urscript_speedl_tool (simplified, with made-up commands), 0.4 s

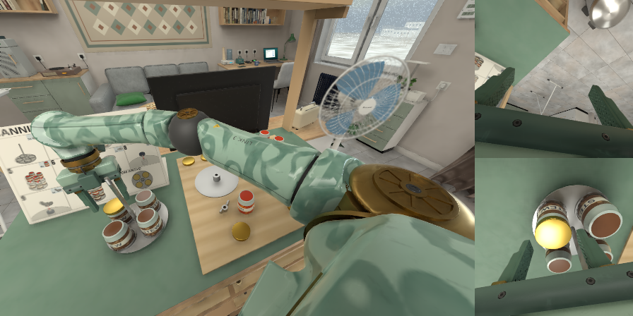R -359 384 278, 9 98 -15, 85 0 53, 65. L -459 180 -124, -33 90 27, -61 1 -79, 110. Base. Head -52 39. Camera 489, 0 63 78, 100 0 0

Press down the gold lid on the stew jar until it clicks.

right: speedl(in_tool([-0.002, 0.001, 0.002, 0.00, 0.00, 0.00]), a=5)
right: rq_move(190)
left: speedl(in_tool([0.000, 0.000, 0.000, 0.00, 0.00, 0.00]), a=5)
left: rq_move(0)
set_base([0.000, 0.000, 0.000])
set_head([0.00, 0.00])
